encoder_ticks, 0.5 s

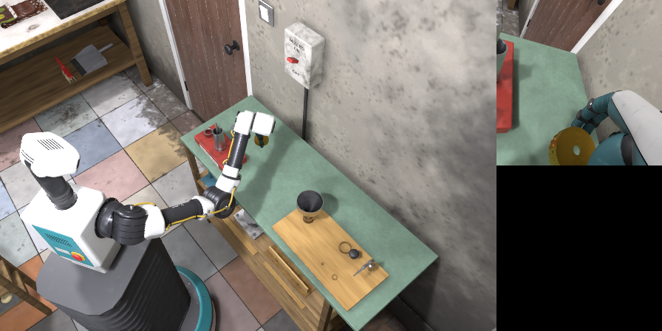R joints 52 31 82 42 -98 -20, 596 -401 220, 0 -1 -100, 93 36 0, 51, tips 15 12 125, 24 78 125, 7 78 125, -10 43 56, -22 42 51. Torso joints 337. Base. Camera -395 -786 1496, 54 25 -81, 33 -94 -7
2640,2397,2983,2525,930,1825,51,15,12,125,24,78,125,7,78,125,-10,43,56,-22,42,51,337,0,0,2048

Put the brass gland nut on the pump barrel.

2682,2228,3007,2445,853,1774,36,15,27,123,23,69,125,7,70,123,-10,43,56,-22,41,51,337,0,0,2048
